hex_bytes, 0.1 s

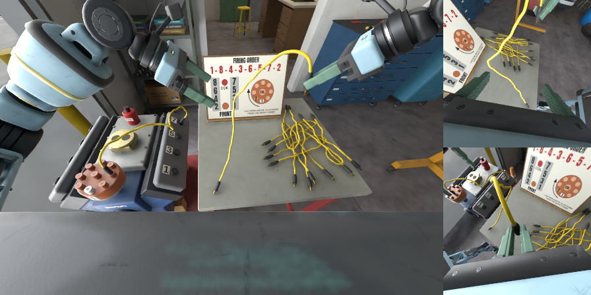R 223 187 353, -50 78 37, 61 1 79, 14. L -37 208 359, 76 64 10, 13 1 -99, 110. Base. Head 0 52. Camera 1415, 0 79 62, 100 0 0

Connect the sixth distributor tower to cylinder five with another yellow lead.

89188A70D8508CE7AAFFF79E8308748757FC79B00D800800800800800
